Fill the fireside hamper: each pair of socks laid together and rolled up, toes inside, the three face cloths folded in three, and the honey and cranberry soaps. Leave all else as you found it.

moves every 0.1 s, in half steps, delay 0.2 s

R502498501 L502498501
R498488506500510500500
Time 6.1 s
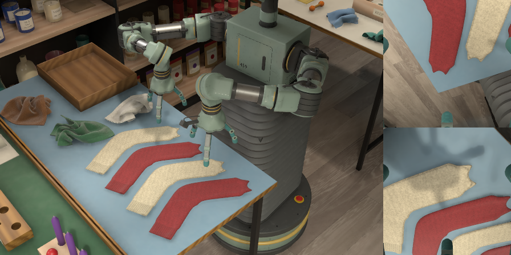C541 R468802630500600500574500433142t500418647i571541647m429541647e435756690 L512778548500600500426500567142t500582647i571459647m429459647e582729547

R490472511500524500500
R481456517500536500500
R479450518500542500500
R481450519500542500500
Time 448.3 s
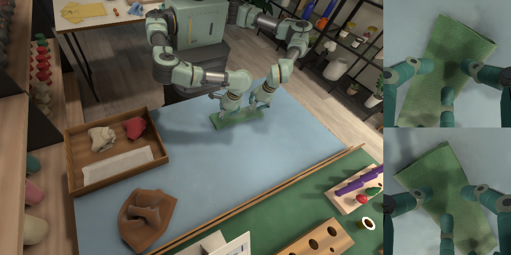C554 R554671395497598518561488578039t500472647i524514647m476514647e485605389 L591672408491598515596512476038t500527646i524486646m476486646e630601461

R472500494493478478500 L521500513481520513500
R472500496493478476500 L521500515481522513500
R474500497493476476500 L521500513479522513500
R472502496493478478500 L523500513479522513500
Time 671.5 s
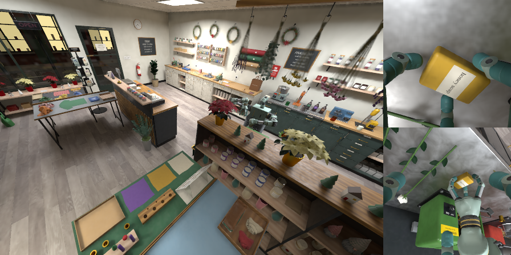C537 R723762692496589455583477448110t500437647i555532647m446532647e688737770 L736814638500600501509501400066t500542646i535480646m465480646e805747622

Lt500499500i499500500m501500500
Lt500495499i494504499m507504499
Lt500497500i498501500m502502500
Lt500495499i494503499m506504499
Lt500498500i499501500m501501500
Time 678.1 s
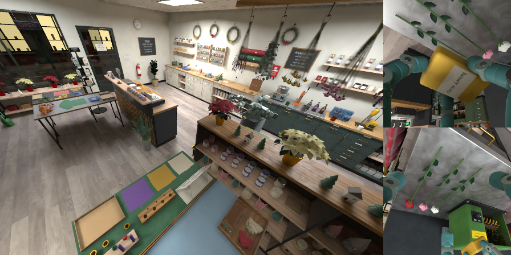C537 R706762725488589457571477434110t500437647i555532647m446532647e685737805 L712754666455589505535523409052t500536646i529484645m470483646e802724633

B491452423
B490450419
B489449416
B489447414
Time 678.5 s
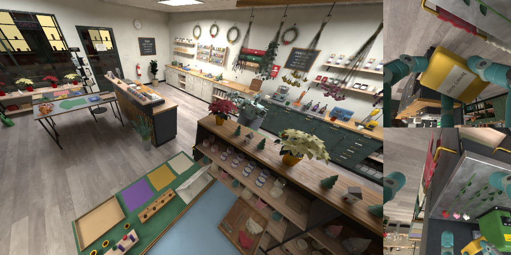C537 R694762765479589460556477420110t500437647i555532647m446532647e690737846 L688754706457589514515523404052t500536646i529484645m470483646e770724654

B489446412
Lm515513494 B489445411
B489446411
B489446413
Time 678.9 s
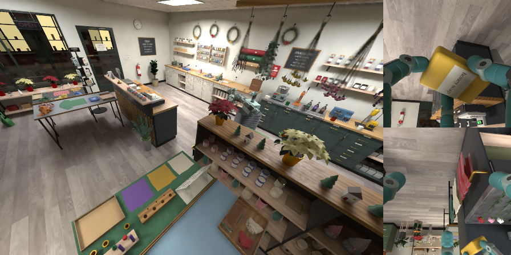C537 R692762814470589466535477409110t500437647i555532647m446532647e708737893 L671754759462589524491522403052t500536646i529484645m470483646e738724687

B489447415
B490449417
L505496498 B491451420
B491454425
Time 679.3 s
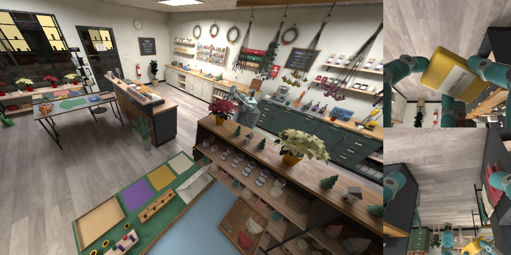C537 R702762863463589474511477403110t500437647i555532647m446532647e737737935 L668754815469589533468522408052t500536646i528484645m470484646e715724729

B492457430
B492460435
B494463441
B494468448
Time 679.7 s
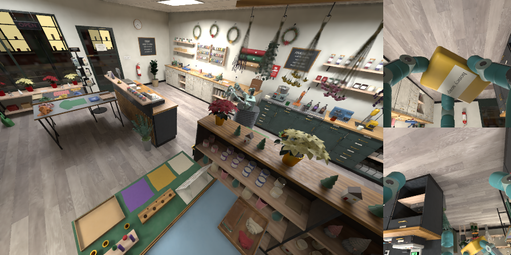C537 R719762901458589483491477403110t500437647i555532647m446532647e769737965 L676754861476589538449522417052t500536646i528484645m470484646e704724768

B496473455
B496477463
B498481471
B498487479
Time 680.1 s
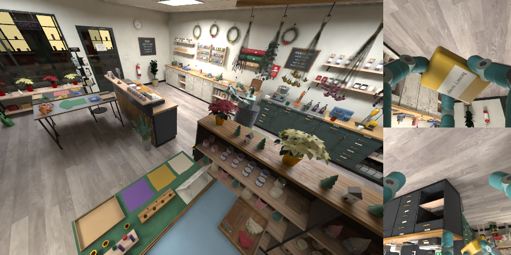C537 R734762923456589488478477405110t500437647i555532647m446532647e796737981 L686754889481589541439522424052t500536646i528484645m470484646e701725797

B499492487
hold
B502499499
B504500500
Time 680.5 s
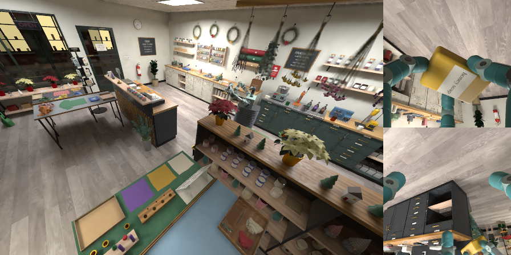C537 R743762933455589492472477407110t500437647i555532647m446532647e808737987 L693754902484589542434522429052t500536646i528484645m470484646e701725810

Li487509496m516512494 B507499499
B509499499
B512498498
B514497497
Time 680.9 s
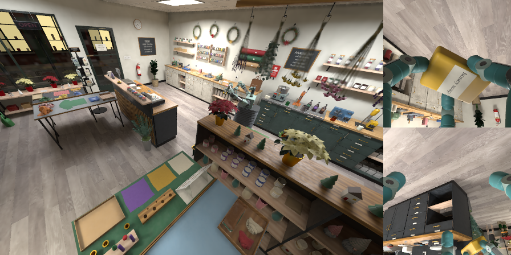C537 R741761934456589492471477407110t500437647i555532647m446532647e808737988 L691754903485589543433523429052t500536646i528484645m470484646e700725811

B517496497
B519496496
B522496496
B524496495
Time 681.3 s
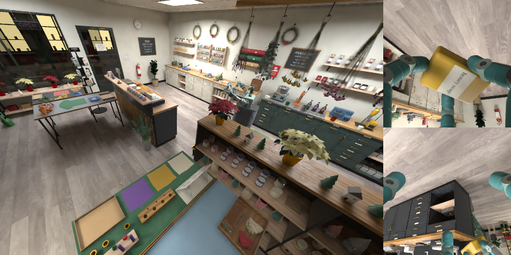C537 R737761939455589492471477407110t500437647i555532647m446532647e805737992 L687754908485589543433522429052t500536646i528484646m470484646e695725816

B527495495
B529494495
B531493495
B533493494
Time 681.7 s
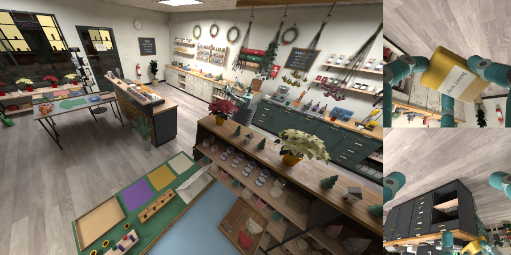C537 R731761946455589493469477408110t500437647i555532647m446532647e799737999 L680754917485589543432523430052t500536646i528484646m470484646e687725824

B535493493
B538493493
B540492493
B542492492
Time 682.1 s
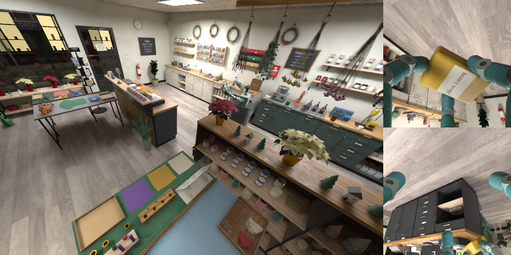C537 R722762957455589494468477408110t500437647i555532647m446532647e791737999 L671754929486589543431522431052t500536646i528484646m470484646e677725835

B543491492
B545491491
B547490491
B549490491
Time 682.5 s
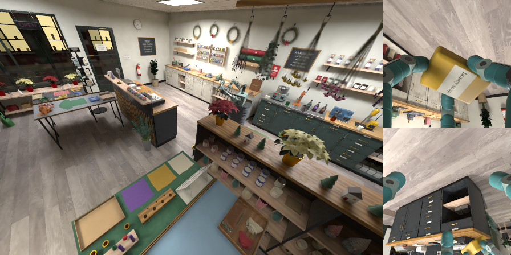C537 R711762971455589495466477409110t500437647i555532647m446532647e782737999 L659754943487589544429523433052t500536646i528484646m470484646e663725850

B551490491
B553490490
B554489490
B555489490
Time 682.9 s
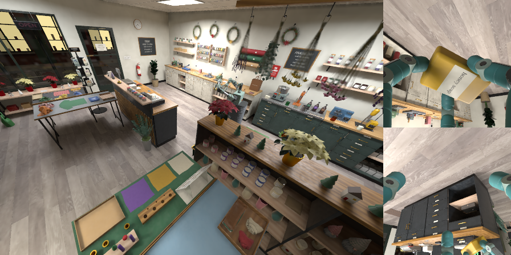C537 R698761988455589496463477410110t500437647i555532647m446532647e771737999 L646754961488589544427522435052t500536646i528484646m470484646e648725867

B556488490
B558488489
B559488489
B560488488
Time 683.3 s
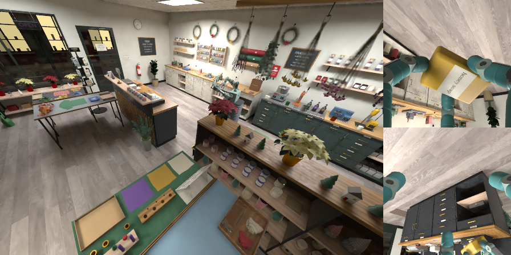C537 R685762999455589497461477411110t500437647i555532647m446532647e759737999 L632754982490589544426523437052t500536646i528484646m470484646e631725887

Lt499485495i488509496m517511494 B560488488
B561487489
B562487489
B563487488
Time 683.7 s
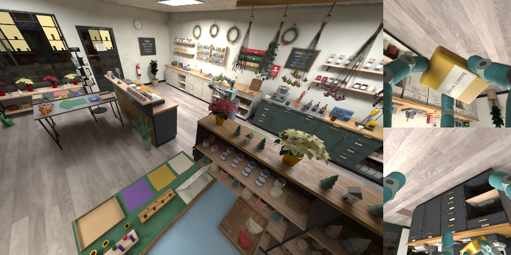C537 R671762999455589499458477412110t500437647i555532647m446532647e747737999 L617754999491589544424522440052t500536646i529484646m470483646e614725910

B563487488
B564487488
B564487488
B564487488
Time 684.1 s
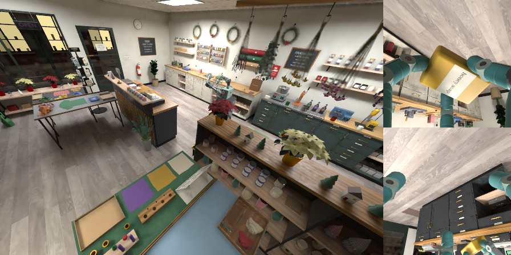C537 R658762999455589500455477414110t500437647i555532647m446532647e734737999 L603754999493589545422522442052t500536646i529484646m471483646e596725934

B564487488
B564487488
Li486508495m516513494 B564487488
B564487488
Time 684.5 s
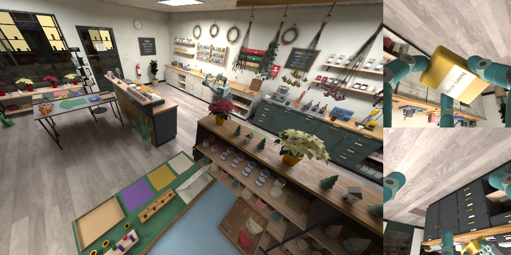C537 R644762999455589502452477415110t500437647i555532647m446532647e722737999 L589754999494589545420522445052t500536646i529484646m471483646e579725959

B564487488
B563487488
B562487489
B562488489
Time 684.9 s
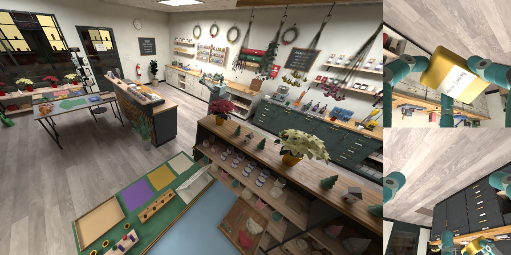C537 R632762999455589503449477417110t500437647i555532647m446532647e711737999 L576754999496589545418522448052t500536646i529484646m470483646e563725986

B561488489
B561488488
B560487489
B559488489
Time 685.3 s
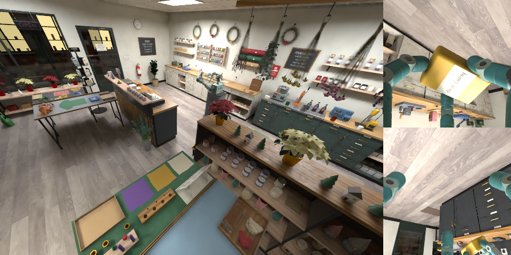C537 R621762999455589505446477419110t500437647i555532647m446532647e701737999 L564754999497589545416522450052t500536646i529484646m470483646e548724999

B557488489
B556489489
B555489490
B553489490
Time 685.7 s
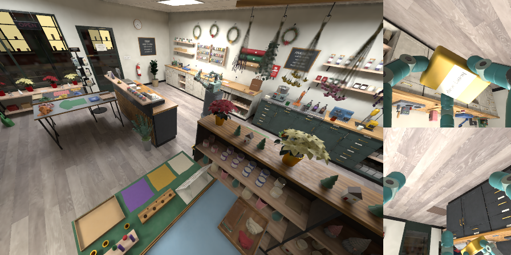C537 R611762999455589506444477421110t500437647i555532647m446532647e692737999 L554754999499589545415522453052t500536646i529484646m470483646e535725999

B552489491
B550490491
B549490491
B547491491
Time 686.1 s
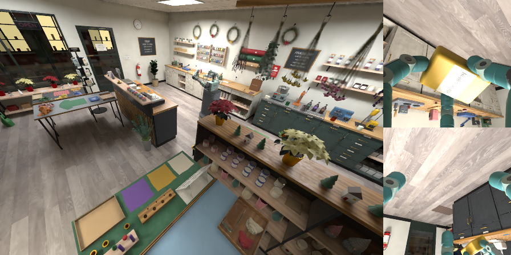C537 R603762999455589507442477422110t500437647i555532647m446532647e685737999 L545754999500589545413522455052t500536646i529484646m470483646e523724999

Li487508495m516514493 B545491492
B543491492
B541491492
B540492492
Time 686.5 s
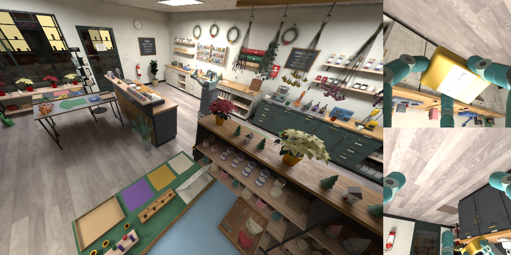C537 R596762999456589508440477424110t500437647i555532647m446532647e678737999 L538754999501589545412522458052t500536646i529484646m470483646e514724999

B538493493
B535493494
B533494494
B531494494
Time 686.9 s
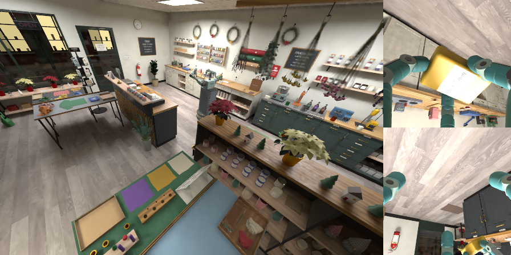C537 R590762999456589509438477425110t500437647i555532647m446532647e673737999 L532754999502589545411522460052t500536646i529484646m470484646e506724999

B528494494
B526495495
B524495496
B521496496
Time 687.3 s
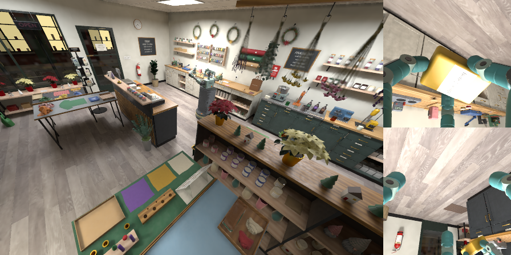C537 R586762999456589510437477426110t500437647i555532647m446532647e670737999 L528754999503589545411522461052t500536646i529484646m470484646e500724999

B518496497
B516497497
B514497497
B512498498
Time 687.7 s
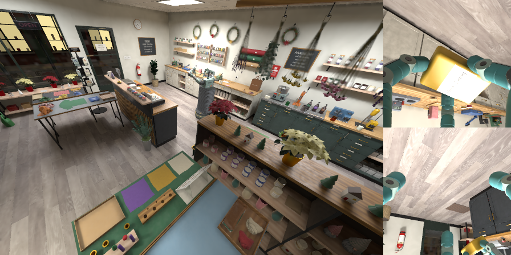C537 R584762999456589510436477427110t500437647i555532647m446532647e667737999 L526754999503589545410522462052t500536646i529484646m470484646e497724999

B509499498
B506499499
B503499499
hold
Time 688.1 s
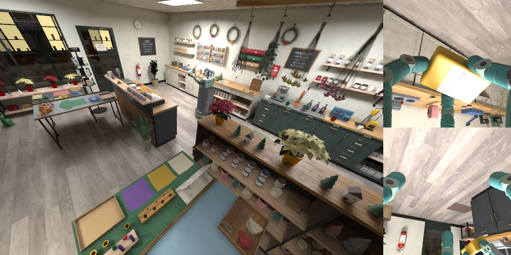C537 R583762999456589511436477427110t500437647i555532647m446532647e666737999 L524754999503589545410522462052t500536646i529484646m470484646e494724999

hold
hold
hold
hold
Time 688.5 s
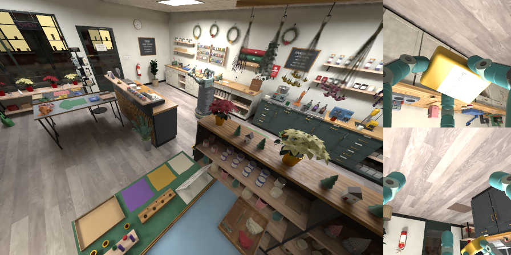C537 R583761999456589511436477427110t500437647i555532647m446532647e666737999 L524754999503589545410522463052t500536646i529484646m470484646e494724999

B499501502
B496503509
B492506521
B486510534
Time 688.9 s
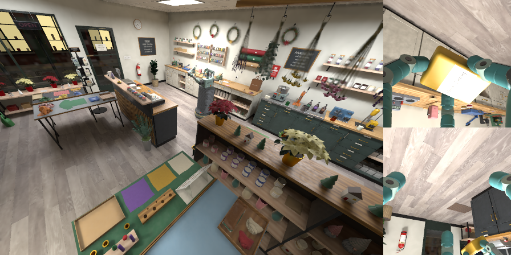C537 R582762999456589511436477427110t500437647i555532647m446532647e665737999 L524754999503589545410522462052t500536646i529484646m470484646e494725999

B481513546
B476516556
B473518565
B469520573
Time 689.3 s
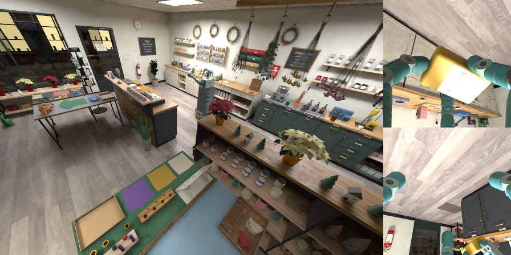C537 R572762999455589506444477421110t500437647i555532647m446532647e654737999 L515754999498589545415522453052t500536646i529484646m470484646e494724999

B467521578
B466522581
B465523582
B466522581
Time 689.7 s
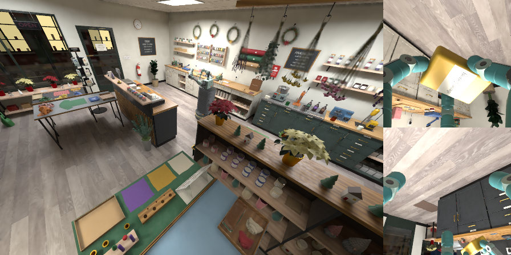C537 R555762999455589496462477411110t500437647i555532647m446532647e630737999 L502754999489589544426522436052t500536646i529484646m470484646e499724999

B467521578
B470520573
B472518565
B477516556
